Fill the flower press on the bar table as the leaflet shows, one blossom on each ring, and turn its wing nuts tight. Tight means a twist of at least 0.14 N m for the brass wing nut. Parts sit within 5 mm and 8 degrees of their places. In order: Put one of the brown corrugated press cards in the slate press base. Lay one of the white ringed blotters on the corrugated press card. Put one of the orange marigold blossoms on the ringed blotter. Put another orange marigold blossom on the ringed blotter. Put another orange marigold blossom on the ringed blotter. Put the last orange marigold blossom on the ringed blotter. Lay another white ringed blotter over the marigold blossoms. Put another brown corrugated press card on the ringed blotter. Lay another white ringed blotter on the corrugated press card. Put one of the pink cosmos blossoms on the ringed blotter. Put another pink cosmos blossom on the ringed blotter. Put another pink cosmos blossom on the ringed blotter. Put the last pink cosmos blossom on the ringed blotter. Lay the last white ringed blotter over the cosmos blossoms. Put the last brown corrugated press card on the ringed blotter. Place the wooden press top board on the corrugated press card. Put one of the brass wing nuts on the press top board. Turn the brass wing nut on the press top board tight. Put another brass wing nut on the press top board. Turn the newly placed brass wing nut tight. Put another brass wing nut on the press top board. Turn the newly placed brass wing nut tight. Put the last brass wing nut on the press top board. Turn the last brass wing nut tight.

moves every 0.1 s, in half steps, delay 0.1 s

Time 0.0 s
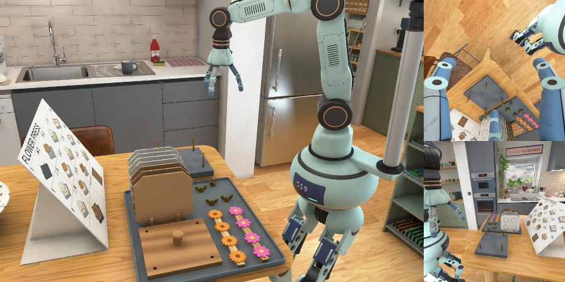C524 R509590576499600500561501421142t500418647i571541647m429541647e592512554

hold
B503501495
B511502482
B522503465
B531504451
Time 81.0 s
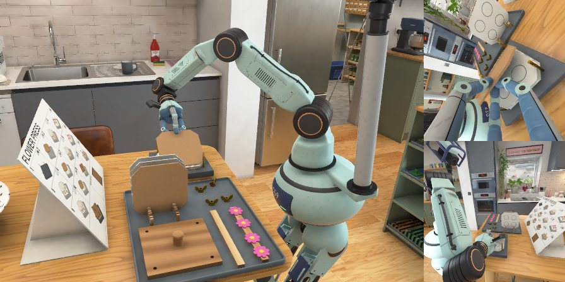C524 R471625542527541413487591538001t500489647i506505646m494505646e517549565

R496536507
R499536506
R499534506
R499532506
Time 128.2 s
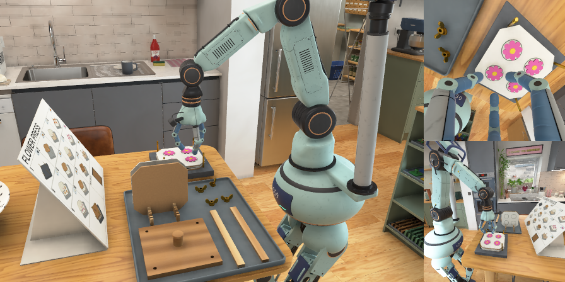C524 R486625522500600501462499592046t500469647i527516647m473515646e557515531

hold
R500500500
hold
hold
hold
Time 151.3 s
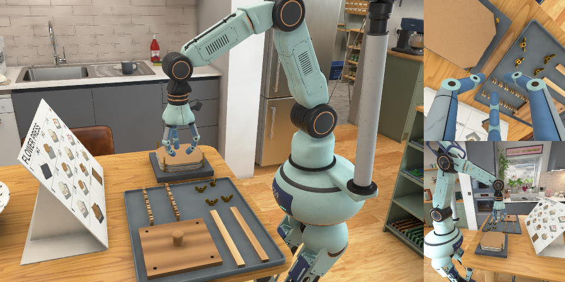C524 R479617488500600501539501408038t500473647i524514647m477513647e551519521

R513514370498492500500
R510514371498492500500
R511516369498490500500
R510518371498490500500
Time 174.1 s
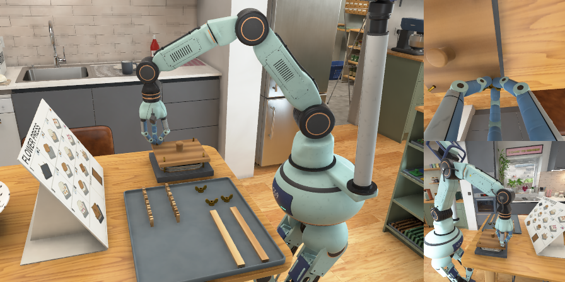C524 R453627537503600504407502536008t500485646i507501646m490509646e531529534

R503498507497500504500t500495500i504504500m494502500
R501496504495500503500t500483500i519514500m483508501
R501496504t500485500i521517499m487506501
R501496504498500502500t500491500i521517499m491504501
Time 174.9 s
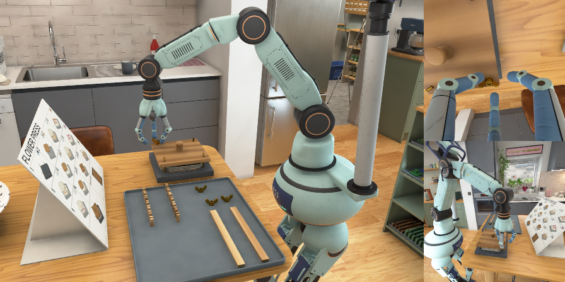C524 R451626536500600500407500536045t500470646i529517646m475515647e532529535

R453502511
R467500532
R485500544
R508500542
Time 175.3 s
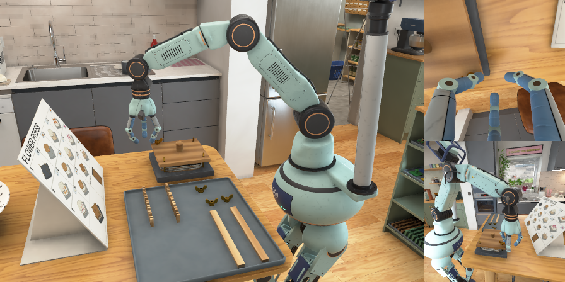C524 R443626541500600500407500536043t500469647i526515647m475515647e525535537

R528500534500498500500
R542500515
R546502495
R534500472
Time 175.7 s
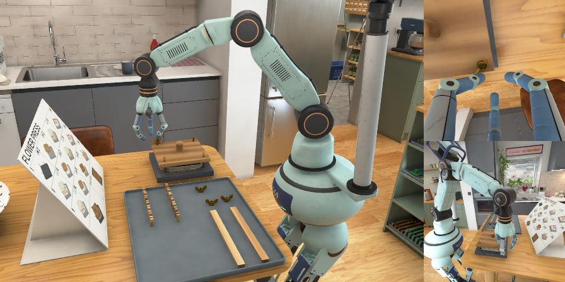C524 R450626545500600500407500536041t500473646i526515647m475515647e530530538

R517500459t500497501
R495500456
R475500462t500497501
R459502479t500498501
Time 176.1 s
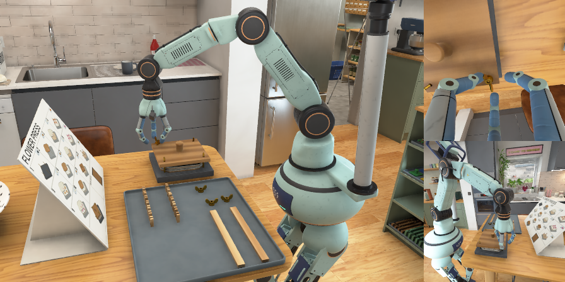C524 R450626536500600500406500535044t500469647i526515647m475515647e530530535

R454502503
R464502525500498500500t500502500
R479500541t500503499
R501500543t500504499
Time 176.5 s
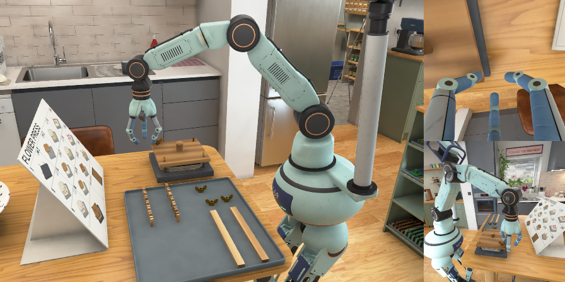C524 R443626540500600500406500535045t500467648i526515647m475515647e525535537

R523502539t500504499
R539502520t500503499
R547500501
R539500477t500499500
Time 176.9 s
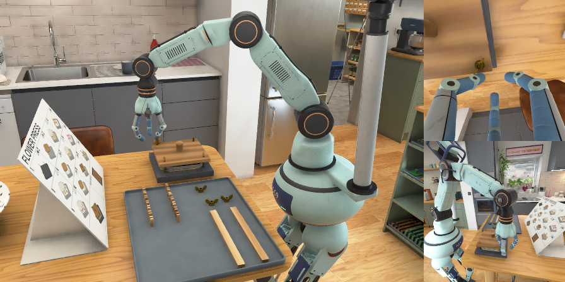C524 R450626545500600500406500535040t500474646i526515647m475515647e530530538

R524500462t500497501
R501500457t500496501
R480500459500498500500t500496501
R463502474t500497500
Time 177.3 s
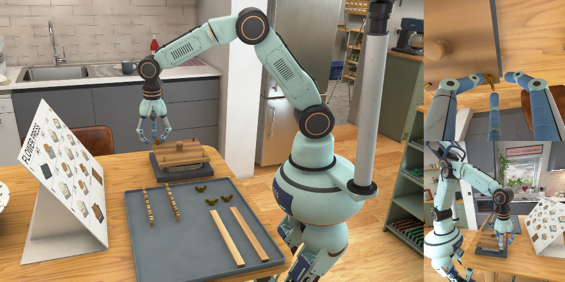C524 R451626536500600500406500534043t500470647i526515647m475515647e530530535

R456502495t500499500
R459500520
R474500537t500503500
R497502544t500504499
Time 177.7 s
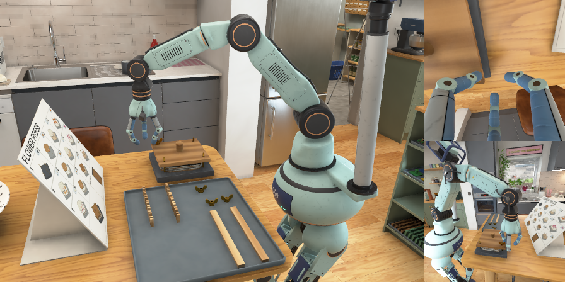C524 R443626538500600500406500534045t500466647i526515647m475515647e525534535

R518502542t500505499
R535500528500498500500
R545500507
R541500482
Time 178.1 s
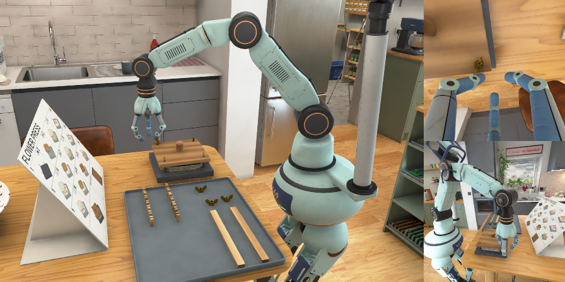C524 R449627545500600500406500533041t500474646i526515647m475515647e529531538

R530500465t500497501
R507500457
R484502458t500496501
R465502470
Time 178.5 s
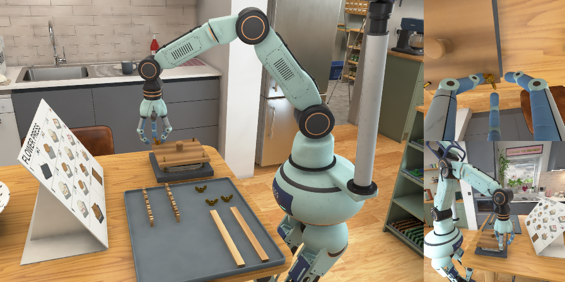C524 R452627538500600500406500533042t500471646i526515647m475515647e532529536

R455502489
R458500514
R468500534
R491500543500498502500t500503499
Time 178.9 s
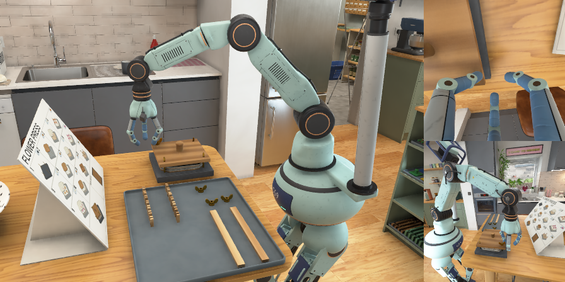C524 R443627537501600500406500533045t500467647i526515647m475515647e525534535

R511502543t500504499
R532500531t500504499
R542500515
R529500506
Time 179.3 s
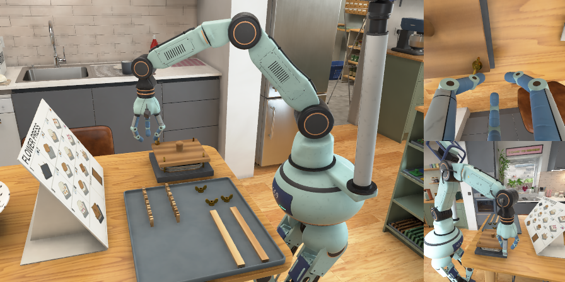C524 R448627545500600500405500532041t500474646i526515647m475515647e529531538

Rt500498501
R502502498t500497501
Rt500496501
hold
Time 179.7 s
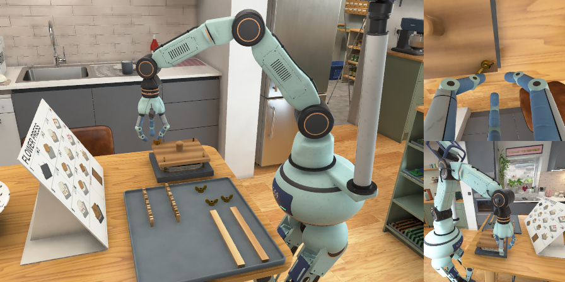C524 R449627545500600500405500532041t500473646i526515647m475515647e529531538

R509500488t500496501
R522500472t500496501
R516500460
R499500457500498500500
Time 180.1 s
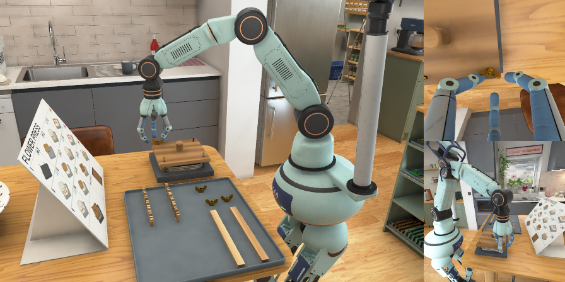C524 R452627541500600500405500532043t500471646i526515647m475515647e531529537

R493502466500474500500
R498502481500444500500i497499500m502499500
R504500493498444500500t500501500i495497500m504497500
R507498497498462500500m504497500
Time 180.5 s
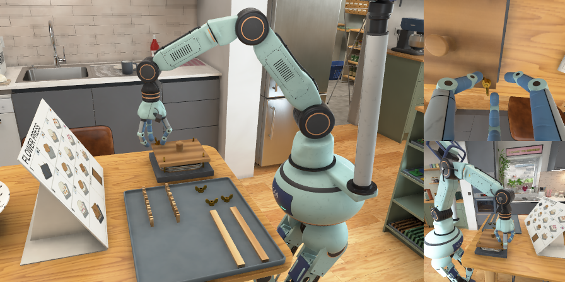C524 R452627535500600500400500502042t500468647i524514647m476514647e531529534

R506500501500482500500i496497500m505497500
R506500501t500507498i494497497m506497497
R506500501t500502500i498499500m501499500
R506500501t500506500i498499500m502499500
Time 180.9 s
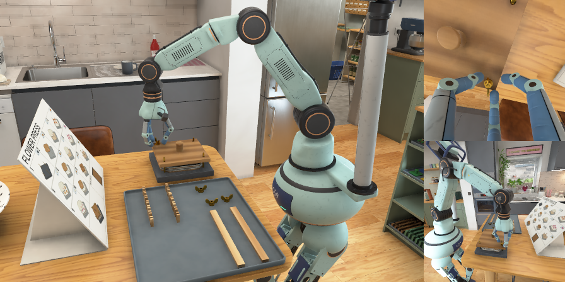C524 R453627535500600500400500494031t500472646i519511646m481511646e532529534

hold
Rt500505500
Rt500505500
Rt500507497i492495496m508495496
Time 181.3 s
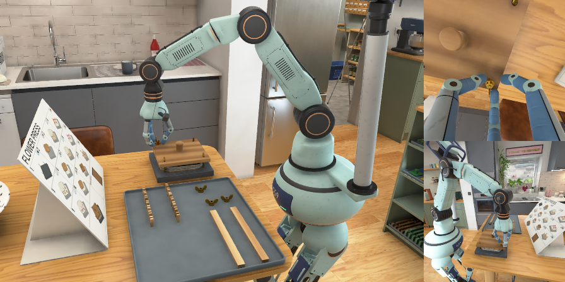C524 R454627535500600500400500494027t500477647i518510646m482511646e533528534

Rt500512495i484491492m515491492
Rt500512494i483490491m517490491
R498500502500528500500t500504499i496498499m504497499
R496498501500564500500
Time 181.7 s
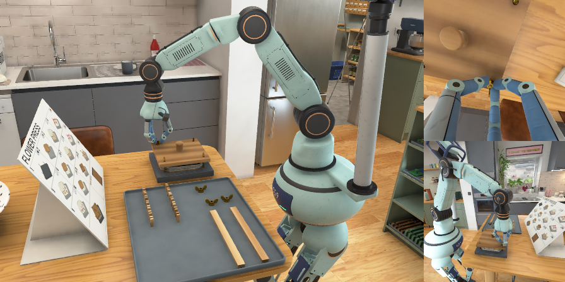C524 R454627536500600500400500497006t500483644i504502639m491507643e533528534

R493500503500584500500t500501500i505503504m500498500
R495500505500590500500t500501500i504503503m499498501
R497500505500590500500t500500501i504502503m498499501
R497500505500590500500t500499500i504502502m497499501
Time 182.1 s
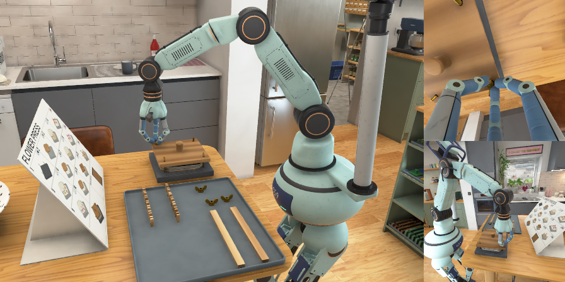C524 R453627537500600500422500563011t500482646i509505644m490507644e532529535

R499502506500590500500t500499500m497500501
R498502508500588500500i503502501m497501501
R501500506500576500500m496500502
R501502504502562500500t500501500i502501501
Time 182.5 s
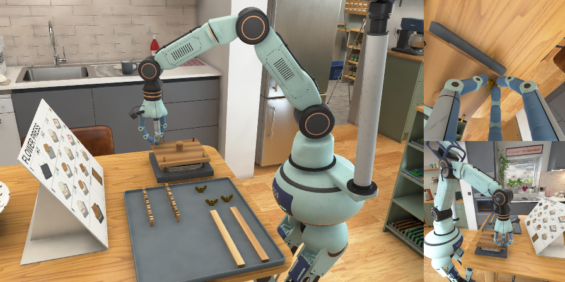C524 R452627538500600499469500595016t500479646i512507645m491509644e532529536

R499502504502548500500
R499502504500540500500m493498502
R500502502500526500500
R498502502500512500500
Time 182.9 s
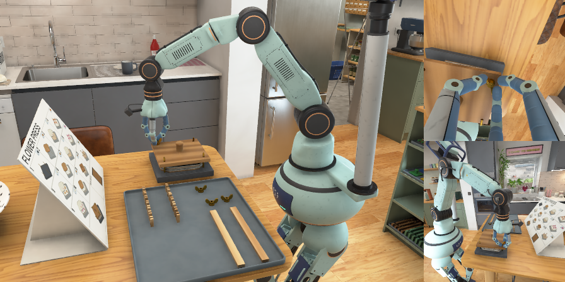C524 R453627539500600500504500600018t500477647i514508646m494511644e532529536

hold
hold
R496500499500488500500
R496498499500476500500
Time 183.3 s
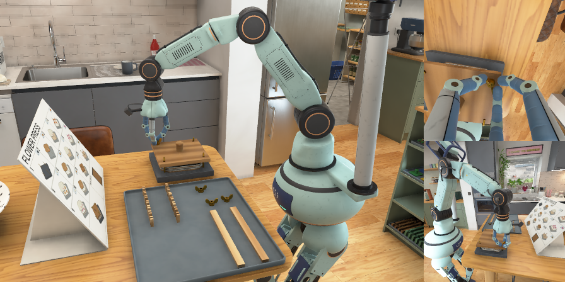C524 R453627539500600499501501600018t500477647i514508646m493511644e532529536

R496482497502470500500
R502466492502474500500
R524462470500502500500m496499501
R546470444500528500500t500501500i504502501m495502501
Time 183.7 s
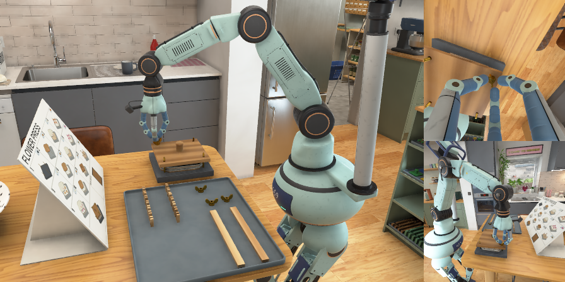C524 R454621536500600500488500599019t500480646i514508646m486508646e535526535

R568480418500518500500
R579494404500496500500
R584506399500484500500
R584516399498480498500i501501500
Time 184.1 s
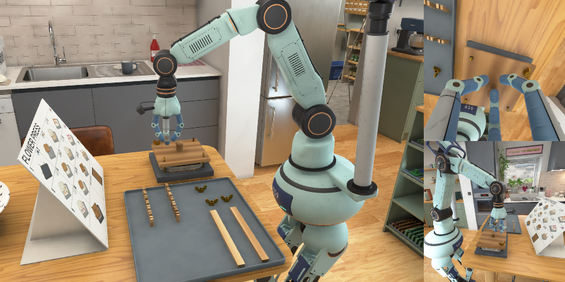C524 R468619519499600501493499600024t500480646i517509647m482510647e545520530

R581530406498480498500
R575544411498482500500
R568554420498484500500
R555556432498484498500
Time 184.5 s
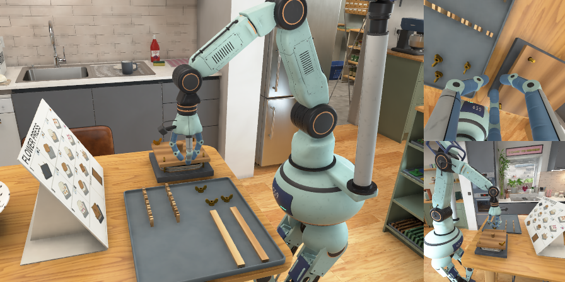C524 R487628496499600500478499597025t500480646i518510647m482510647e554517524

R543550448498488498500
R530536465498492500500
R516518483
hold
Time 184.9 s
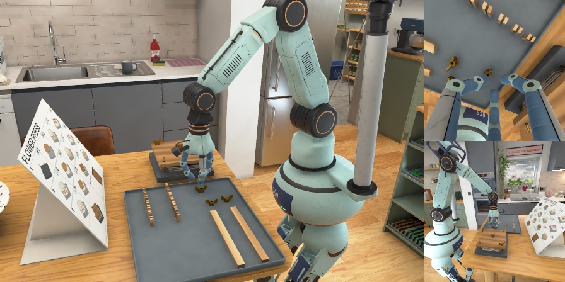C524 R494636488500600500471500596025t500480646i518510647m482510647e553518520

hold
hold
hold
R500500498500486500500
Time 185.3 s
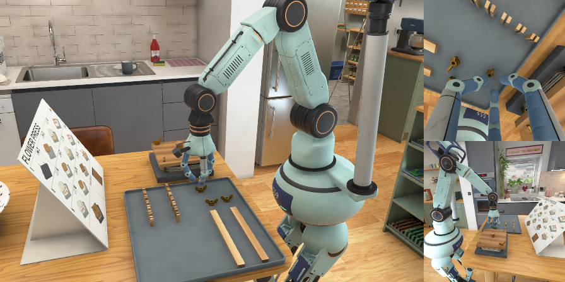C524 R494636488500600500471500596025t500480646i518510647m482510647e553518520

R500502498500470500500
R501500496500454500500
R501500494500442500500
R502500492500428498500
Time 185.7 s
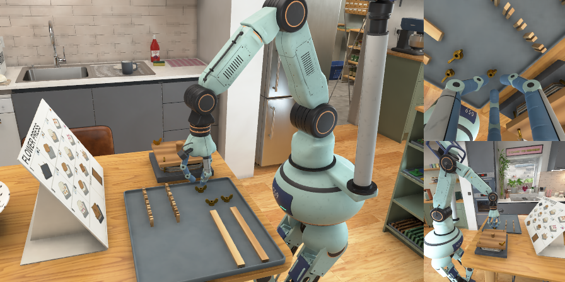C524 R494636487500600500447500585025t500480646i518510647m482510647e553518520

R502500492500418498500
R504498493500422500500
R503500495500434500500
R503500495500450500500
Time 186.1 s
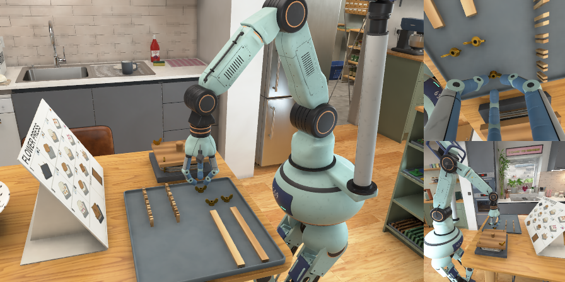C524 R495636485500600500409500542025t500480646i518510647m482510647e553518519

R501500496500466500500
R500500498500482500500
hold
hold
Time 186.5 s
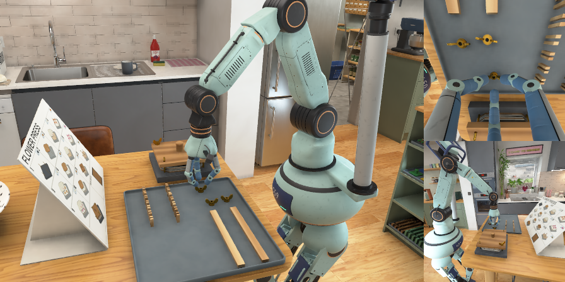C524 R495636485500600500402500521025t500480646i518510647m482510647e553518519

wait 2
R502514498
R505526497498500498500
R502530498
R500526500500500500500t500505500i495497500m504497500
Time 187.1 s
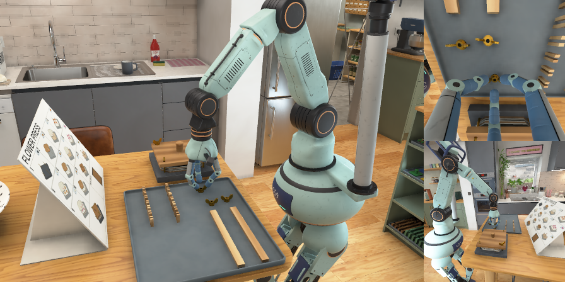C524 R496639484501600500402501522025t500480646i518510647m482510647e551519518

R500518500
R500508498t500505500m505497500
Rt500505500i495497500m505498500
Rt500505500i495497500m505498500
